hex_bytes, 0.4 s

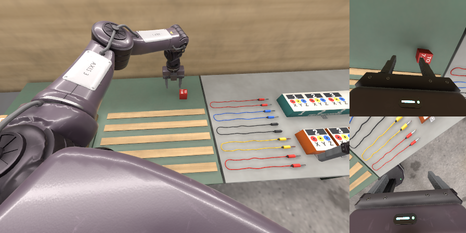R 483 394 87, 0 100 0, 90 0 -44, 110. L -10 561 576, 0 100 0, 100 0 6, 63. Base. Head 26 57. Camera 650, 0 84 54, 100 0 0

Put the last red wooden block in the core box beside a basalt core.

7FD7F77FB8008008000008017F68028008008006D982E790726800800
